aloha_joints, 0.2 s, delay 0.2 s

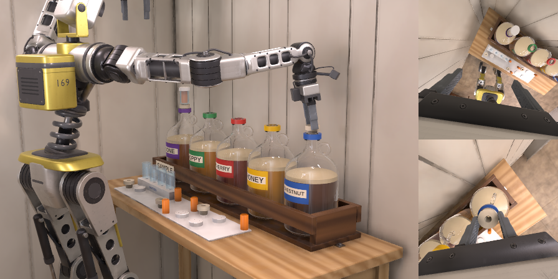R joints 48 86 -37 61 79 -89 20, 359 -687 336, 12 -12 -99, -72 -70 0, 42. L joints 150 12 -126 57 -32 110 -144, 427 123 671, 0 0 -100, 0 -100 0, 110. Torso joints 461. Base. Camera -1051 -1481 589, 75 63 -18, 64 -77 -1
[2.626, 0.209, -2.205, 0.993, -0.565, 1.920, -2.521, 1.00, 0.836, 1.493, -0.644, 1.072, 1.373, -1.555, 0.343, 0.38, 0.461, 0.000, 0.000, 0.000]

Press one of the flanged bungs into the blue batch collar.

[2.622, 0.200, -2.205, 0.982, -0.565, 1.923, -2.521, 1.00, 0.797, 1.486, -0.663, 1.056, 1.395, -1.500, 0.338, 0.29, 0.461, 0.000, 0.000, 0.000]
